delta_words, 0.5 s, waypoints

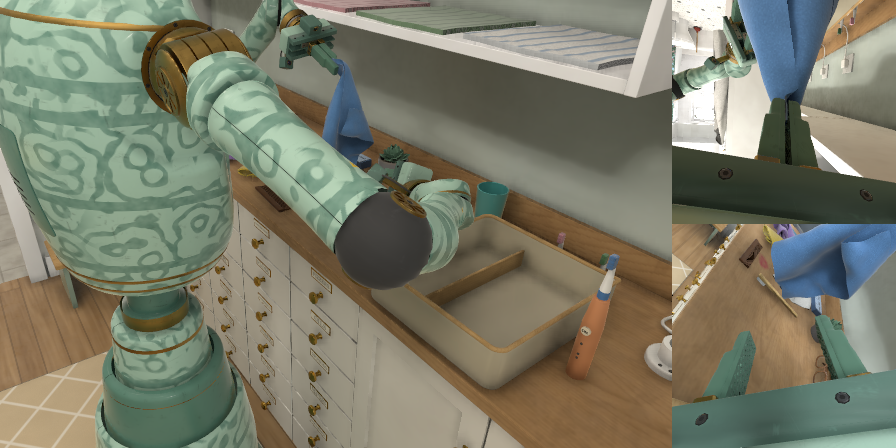R 90 412 852, -38 31 87, 27 -86 43, 56. L 6 240 1063, 60 42 -68, 78 -13 61, 2. Base. Camera 600, 2 49 87, 100 -3 0

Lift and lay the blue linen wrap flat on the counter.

R up 1 L right 0 tipaway 0 open 1 B500500500
